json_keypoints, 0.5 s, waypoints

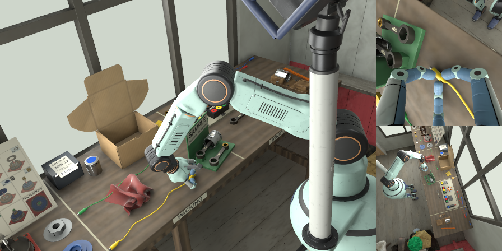R 453 166 6, 4 -56 -83, -4 83 -56, 16, tips 0 -17 133, 15 6 132, -14 6 133. Base. Camera -290 789 947, 62 -53 -58, -71 -70 -11
{"arm": {"points": [448.4, 233.0, 105.0, 453.8, 151.0, 15.8, 452.2, 180.6, -4.3], "thumb": [0.0, -16.5, 132.7], "index": [14.6, 5.6, 132.0], "middle": [-14.4, 5.8, 132.7]}, "base": [0.0, 0.0, 0.000]}

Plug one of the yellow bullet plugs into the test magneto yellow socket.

{"arm": {"points": [447.2, 232.7, 102.2, 452.7, 153.6, 11.2, 451.5, 175.2, -3.8], "thumb": [0.0, -18.0, 132.8], "index": [8.2, 4.3, 132.7], "middle": [-7.2, 4.5, 132.8]}}
